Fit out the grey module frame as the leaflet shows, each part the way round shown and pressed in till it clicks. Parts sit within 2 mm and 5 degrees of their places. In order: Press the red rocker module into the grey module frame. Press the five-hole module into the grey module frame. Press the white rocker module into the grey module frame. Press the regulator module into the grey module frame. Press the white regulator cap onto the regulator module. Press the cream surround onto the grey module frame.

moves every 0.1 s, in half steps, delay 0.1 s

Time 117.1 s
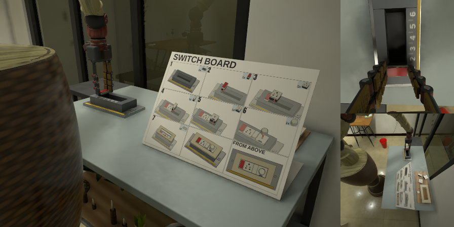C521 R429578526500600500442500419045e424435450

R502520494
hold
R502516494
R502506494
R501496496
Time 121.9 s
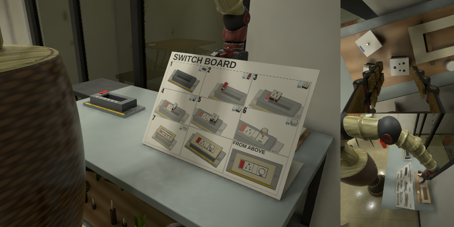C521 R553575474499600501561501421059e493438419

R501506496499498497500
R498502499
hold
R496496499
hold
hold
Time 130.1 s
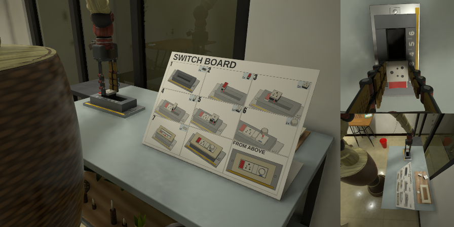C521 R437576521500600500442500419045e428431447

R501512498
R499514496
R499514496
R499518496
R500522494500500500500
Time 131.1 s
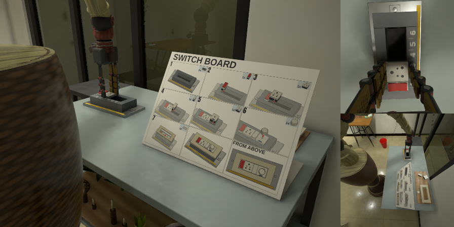C521 R437579521500600500442500419045e429434448

R501490498
hold
hold
R501490498500500500511
hold
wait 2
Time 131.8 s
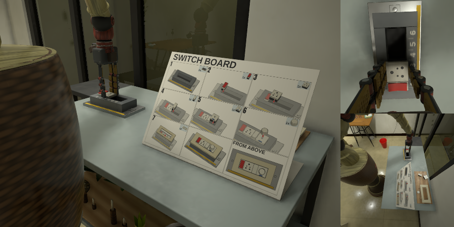C521 R437579521500600500442500419045e428433448

hold
hold
hold
hold
R501494496
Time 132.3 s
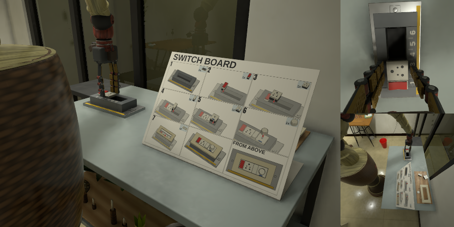C521 R436578521500600500442500419056e428432448

R501482496
R509472492500502500497
R520468490500504500500
R539474484500506500500
R558486478500508500500
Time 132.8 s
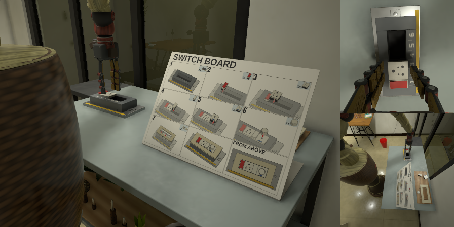C521 R438574520500600500441500419055e429429446

R582494471500510500500
R601496465500514500500
R614496459500516500500
R619496456500516500500
R621496457500516500500
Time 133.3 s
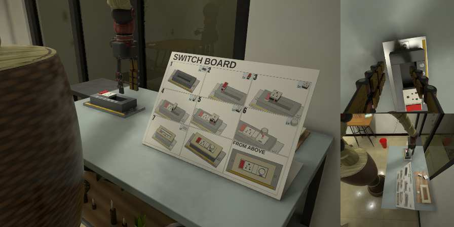C521 R461572513500600500432500426053e443426442

R621496457499516497500
R621496457499518497500
R621496457501518498500
R622498457500516500500
R623498455500516500500
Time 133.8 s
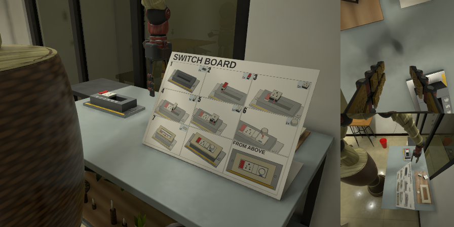C521 R493572502500600500422500438053e461427436

R621496457501516498500
R616496457499516497500
R606498462499516497500
R594500467501514498500
R572504474501510498500
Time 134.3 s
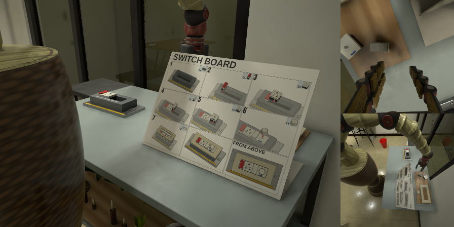C521 R525572491499600500413499450053e478432428

R548508483501506498500
R525512488499504497500
R511510493
R501506498
R498504499
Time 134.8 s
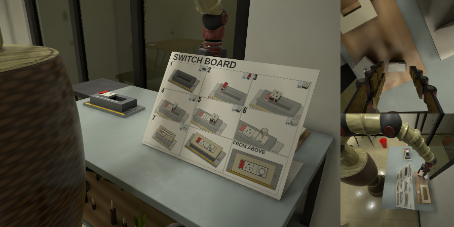C521 R537575487500600500411500455053e485438426

hold
hold
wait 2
R496496499
R494496500
R493496502
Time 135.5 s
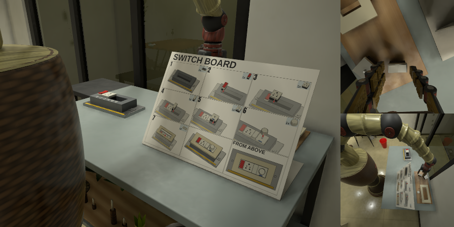C521 R537576487500600500411500455053e485438426

hold
hold
hold
R499504497
R499512497500502500500
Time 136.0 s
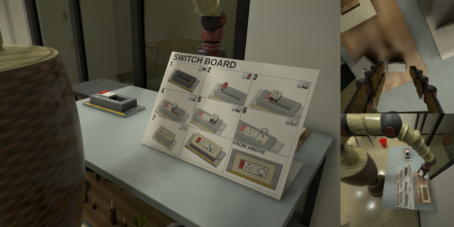C521 R537576487500600500411500455053e484438426

R499518497
R500518500
R498516499
R496508499
hold
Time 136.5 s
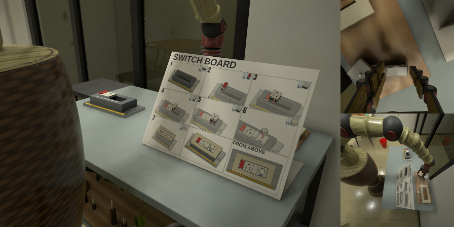C521 R537582487500600500410500456053e485443427

hold
hold
hold
R498498499500500500482
hold
R499496497
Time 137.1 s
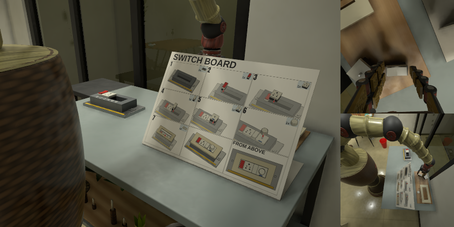C521 R537582487500600500410500456053e485443427

hold
hold
hold
hold
hold
